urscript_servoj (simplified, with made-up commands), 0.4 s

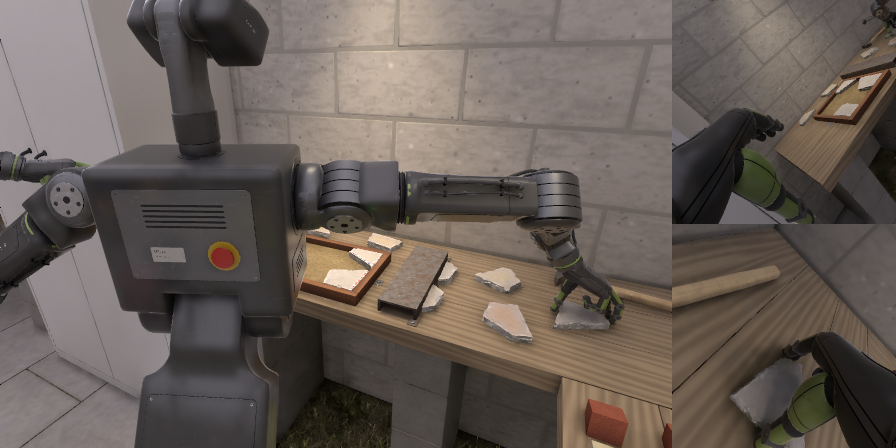R joints 37 90 -72 70 60 -60 105, 258 -761 22, -1 0 -100, -26 -96 1, 96, tips 15 -12 123, 24 103 125, 6 106 126, -10 40 66, -21 39 60. L joints -12 54 60 103 119 -101 -47, 299 438 284, 28 -38 -88, -51 72 -47, 96, tips 15 12 123, 21 -106 124, 4 -106 125, -13 -107 122, -28 -104 102. Torso joints 428. Base. Camera -554 -262 603, 91 9 -41, 9 -100 -2
right: servoj([0.6415, 1.5699, -1.2651, 1.2228, 1.0388, -1.0418, 1.8370])
right: rq_move(0)
right: set_thumb([0.015, -0.012, 0.123])
right: set_index([0.024, 0.103, 0.125])
right: set_middle([0.006, 0.106, 0.126])
right: set_ring([-0.010, 0.040, 0.066])
right: set_little([-0.021, 0.039, 0.060])
left: servoj([-0.2073, 0.9365, 1.0403, 1.7937, 2.0683, -1.7558, -0.8205])
left: rq_move(0)
left: set_thumb([0.015, 0.012, 0.123])
left: set_index([0.021, -0.106, 0.124])
left: set_middle([0.004, -0.106, 0.125])
left: set_ring([-0.013, -0.107, 0.122])
left: set_little([-0.028, -0.104, 0.102])
set_torso([0.428])
set_base([0.000, 0.000, 0.0000])

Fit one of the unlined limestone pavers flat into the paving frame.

right: servoj([0.6386, 1.5677, -1.2674, 1.2239, 1.0365, -1.0384, 1.8436])
right: rq_move(9)
right: set_thumb([0.015, -0.002, 0.124])
right: set_index([0.024, 0.099, 0.125])
right: set_middle([0.006, 0.101, 0.126])
set_base([0.000, 0.000, 0.0001])
